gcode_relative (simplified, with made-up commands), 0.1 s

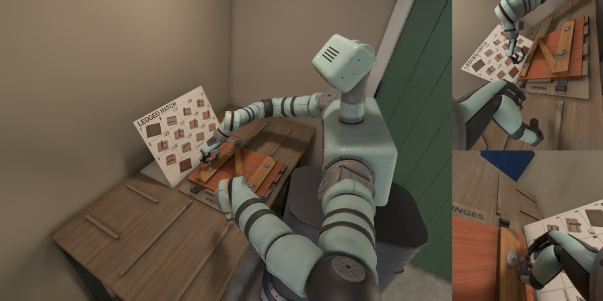R 538 -3 72, 0 0 -100, 82 57 0, 5, tips 14 26 90, 15 49 92, 6 38 53. L 394 253 121, 0 0 -100, -64 77 0, 27, tips 13 -12 91, 13 -67 91, 6 -37 62. Base. Camera 250 709 713, 23 -76 -60, -95 -30 1

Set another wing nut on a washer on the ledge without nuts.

T1 G91 G1 X0.0 Y0.0 Z0.0 A0.0 B0.0 C0.0 S0.0
T2 G91 G1 X-0.1 Y-0.3 Z0.1 A0.0 B0.0 C0.0 S27.0
